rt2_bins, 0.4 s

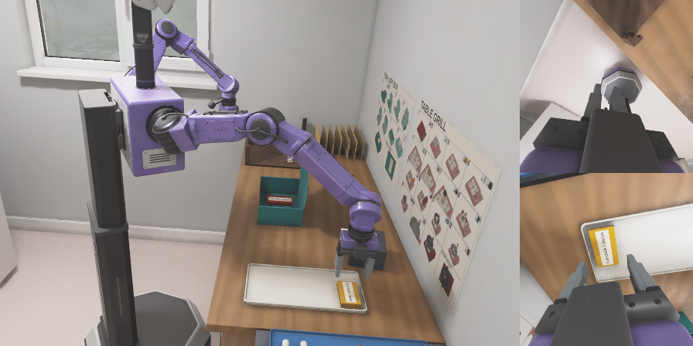R 444 -681 90, -1 1 -100, -88 47 1, 72. L 464 278 169, -1 0 -100, 3 -100 0, 20. Base. Camera -248 -1392 835, 43 79 -43, 89 -45 6

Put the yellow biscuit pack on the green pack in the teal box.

0 128 128 128 128 128 128 60 128 128 128 128 128 128 201 128 128 128
